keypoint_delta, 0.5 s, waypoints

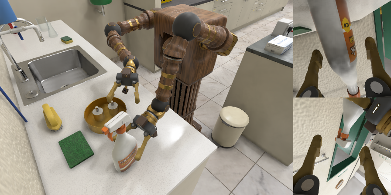R -95 424 453, -8 11 -99, 100 0 -8, 89. L -84 543 323, -62 29 -73, 76 0 -65, 100. Camera 636, -1 68 73, 100 2 0

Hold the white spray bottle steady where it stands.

R500500500 L500501500460499535540498467
